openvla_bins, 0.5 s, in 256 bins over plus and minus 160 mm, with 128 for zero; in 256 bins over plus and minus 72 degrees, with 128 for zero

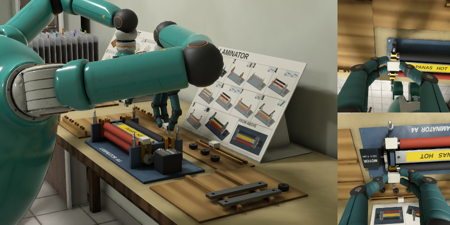R -3 28 1501, -1 96 26, -49 -23 84, 22, tips 0 -20 145, 12 19 146, -12 19 146. L -129 -44 1724, -1 96 27, 49 24 -84, 21, tips 0 19 144, 12 -19 146, -12 -19 146. Base. Camera 1308, 0 -97 -24

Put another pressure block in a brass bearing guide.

128 131 128 128 128 128 14 128 128 128 128 128 128 128 128 128 126 142 133 128 128 128 12 128 129 129 128 127 128 128 127 129 128 128 128
